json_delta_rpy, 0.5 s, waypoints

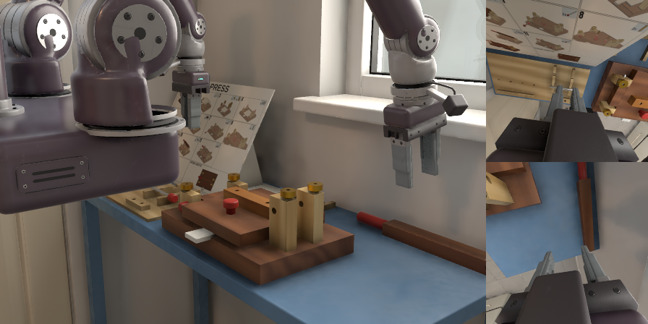R 531 -260 175, 18 1 -98, 98 -4 18, 54. L 451 327 190, -1 1 -100, -1 -100 -1, 18. Base. Camera -212 -791 409, 57 78 -24, 81 -59 -1

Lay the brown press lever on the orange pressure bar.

{"right": {"position": {"x": 102.6, "y": -23.0, "z": -121.0}, "rotation": {"roll": -0.2, "pitch": -0.9, "yaw": 0.0}}, "left": {"position": {"x": 0.3, "y": -0.1, "z": -0.2}, "rotation": {"roll": 0.1, "pitch": 0.0, "yaw": 0.0}}, "base": {"forward": -0.1, "left": 0.1, "turn_left": 0.0}}
